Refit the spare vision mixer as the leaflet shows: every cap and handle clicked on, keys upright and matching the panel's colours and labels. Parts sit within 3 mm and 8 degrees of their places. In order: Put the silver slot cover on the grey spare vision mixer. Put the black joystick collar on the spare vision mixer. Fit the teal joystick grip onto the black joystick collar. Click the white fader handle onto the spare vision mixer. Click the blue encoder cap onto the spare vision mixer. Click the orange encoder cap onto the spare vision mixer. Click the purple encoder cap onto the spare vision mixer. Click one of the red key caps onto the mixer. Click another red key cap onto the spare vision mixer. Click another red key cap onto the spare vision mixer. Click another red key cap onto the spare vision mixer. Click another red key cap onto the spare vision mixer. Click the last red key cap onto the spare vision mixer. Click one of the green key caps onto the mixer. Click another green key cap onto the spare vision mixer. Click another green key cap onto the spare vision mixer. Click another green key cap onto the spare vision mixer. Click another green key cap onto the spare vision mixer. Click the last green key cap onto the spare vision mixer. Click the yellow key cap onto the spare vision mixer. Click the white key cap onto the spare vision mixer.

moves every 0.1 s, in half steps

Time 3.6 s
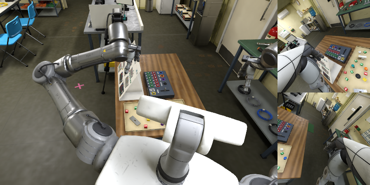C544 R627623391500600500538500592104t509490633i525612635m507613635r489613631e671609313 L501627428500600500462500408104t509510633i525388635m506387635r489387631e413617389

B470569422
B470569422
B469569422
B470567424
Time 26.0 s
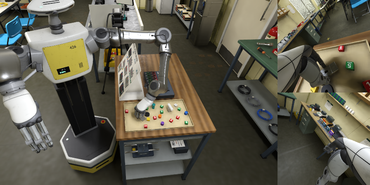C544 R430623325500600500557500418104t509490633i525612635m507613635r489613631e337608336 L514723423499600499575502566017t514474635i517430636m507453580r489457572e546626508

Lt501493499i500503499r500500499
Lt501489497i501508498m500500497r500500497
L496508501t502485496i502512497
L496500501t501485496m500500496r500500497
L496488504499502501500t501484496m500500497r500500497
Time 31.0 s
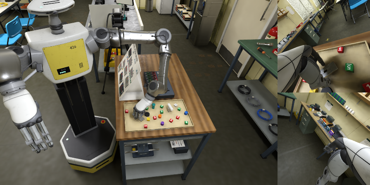C544 R430623325500600500557500418104t509490633i525612635m507613635r489613631e337608336 L512723423499600498576502565027t514479634i516419636m507453580r489456571e546627508

L497504503t501497500i500503500
L498508504t501494500i500505500
L498508504t501495500i500505500
L497508503500498503500t501495500i500506500
Lt501495500i500506500
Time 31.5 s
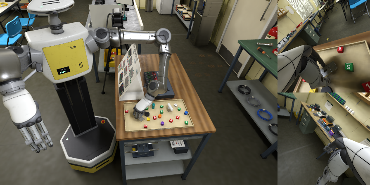C544 R430623325500600500557500418104t509490633i525612635m507613635r489613631e337608336 L512723423499600499576502565023t514478634i517425636m507453580r489456571e546627508

Li500506500
Lt501494500i500506500
Lt501494500i500506500
Lt501493500i500506500
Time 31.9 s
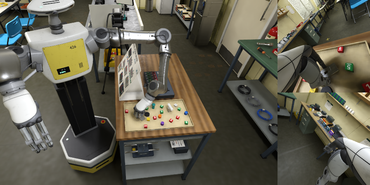C544 R430623325500600500557500418104t509490633i525612635m507613635r489613631e337608336 L512723423499600499576502565019t514477635i517432636m507453580r489456571e546627508

Lt501497499i500502499
Lt501492498i501505498m500500499r500500499
Lt501488498i501509497m500500497r500500497
Lt502484498i502511497
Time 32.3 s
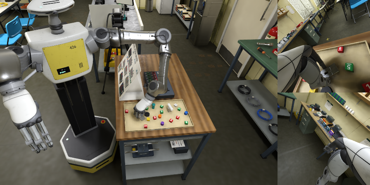C544 R430623325500600500557500418104t509490633i525612635m507613635r489613631e337608336 L512723423499600499576502565018t514478634i517434635m507453579r489456570e546627508

L496506504t501484497m500500497r500500497
L496498504499502501500t501485497m500500497r500500497
L497488505t501485497m500500497r500500497
L504466507499508501500t501486497m500500497r500500497
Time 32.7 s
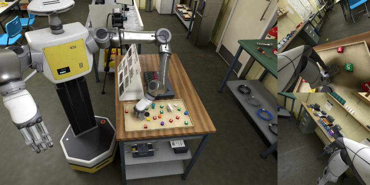C544 R430623325500600500557500418104t509490633i525612635m507613635r489613631e337608336 L512723423499600499576502564017t514476634i517434636m507452575r489456566e546627509

L512448516499516501500t501486497m500500497r500499497
L524438530500532500500t501486497m500500497r500499497
L534440542500546500500
L542446551503554500500t501486497i501511496m500500497r500499497
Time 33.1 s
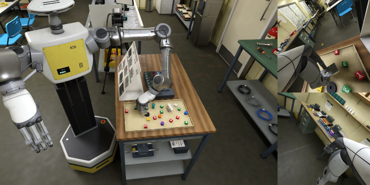C544 R430623325500600500557500418104t509490633i525612635m507613635r489613631e337608336 L517711429498600498589502546016t514476634i517434636m507452572r489455563e545621514

L547456552503558500500
L548464554501562499500t501486497m500500497
L548470557501562499500
L548476557503562500500t501487498m500499498r500499500
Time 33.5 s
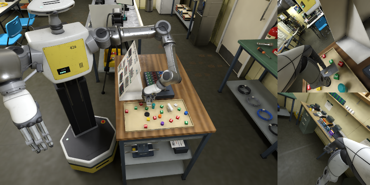C544 R430623325500600500557500418104t509490633i525612635m507613635r489613631e337608336 L527703441498600498600502505016t514475634i517434635m507452568r489454560e545617515

L548480557503564497500t501487498
L548484557503564497500t501487498
L548486557503562497500t501486497
L549488555503562497500t501486497e501484486
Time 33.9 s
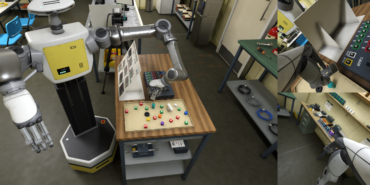C544 R430623325500600500557500418104t509490633i525612635m507613635r489613631e337608336 L537700453498600499592501460017t514476634i517434635m507451567r489454560e545615514

L548490557503562497500t501486497e501486489
L548494557503562497500t501487497e500492497
L548498557503564497500t501487497e499490501
L549502558502564496500t501487498
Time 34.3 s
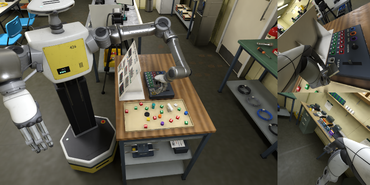C544 R430623325500600500557500418104t509490633i525612635m507613635r489613631e337608336 L548699465498600500564501423017t514475634i517433635m507451567r489454561e544612515

L548502557500562497500t501487498
L544508552501556499500t501487498
L538512546503550497500t501487497
L530518537502542496500t501487497
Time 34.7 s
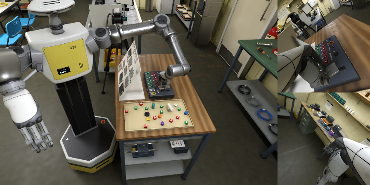C544 R430623325500600500557500418104t509490633i525612635m507613635r489613631e337608336 L557701476499600500528500404017t514475635i517433635m507451567r489454561e543610520

L521520527500530497500t501487497
L512520516500518497500t501487497
L505514509500510497500t501487497
L500506503t501487497
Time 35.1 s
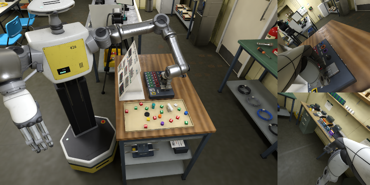C544 R430623325500600500557500418104t509490633i525612635m507613635r489613631e337608336 L561705480500600500513500401017t514475634i517433635m507451567r489454561e542610522

L497500500500500500500t501487497
Lt501487497
L499498501t501487498
Lt501487498
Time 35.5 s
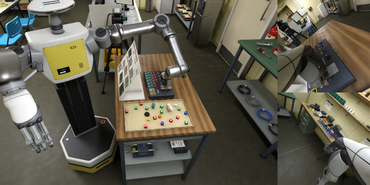C544 R430623325500600500557500418104t509490633i525612635m507613635r489613631e337608336 L561705480500600500513500401017t514475634i517433635m507451567r489454561e542610522

L497500505499498499500t501487498
L494504508t501487497
L494504508499498499500t501487497
L497502505t501487497
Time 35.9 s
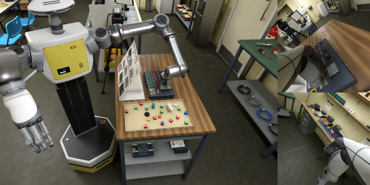C544 R430623325500600500557500418104t509490633i525612635m507613635r489613631e337608336 L560706481500600499514499401017t514475634i517433635m507451567r489454561e542610522

L498502504500498500500t501487497
L497504503t501487497
L497506500t501487497
L497508500t500487497
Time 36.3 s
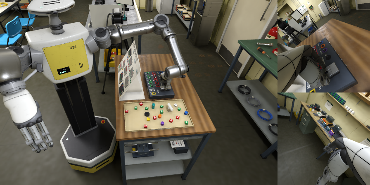C544 R430623325500600500557500418104t509490633i525612635m507613635r489613631e337608336 L560708481500600499515499401017t514475634i517433635m507451567r489454561e542611522

L497510500t500487498
L497514500t500488498
L499516501t500488498
L499516501t500488498
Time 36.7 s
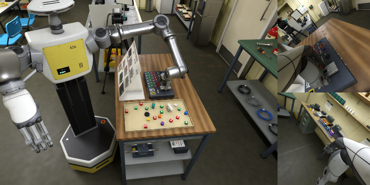C544 R430623325500600500557500418104t509490633i525612635m507613635r489613631e337609336 L560709481500600499515499401017t514475634i517433635m507451567r489454561e543612522

L497514503t500487497
L497510503t500486497
L497508503t500486497i502511497
L497508503t500486497
